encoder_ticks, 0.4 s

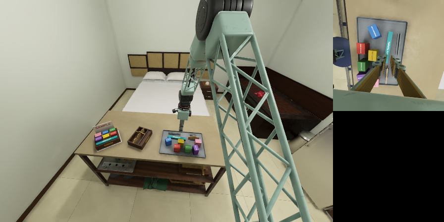R joints -11 45 110 2 25 -76, 748 147 938, 1 1 -100, 100 -8 1, 17. Torso joints 223. Camera 66 217 1665, 79 7 -61, 8 -100 0
1920,2555,3301,2068,2330,1188,17,223

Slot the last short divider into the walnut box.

1997,2566,3320,2043,2306,1104,17,223
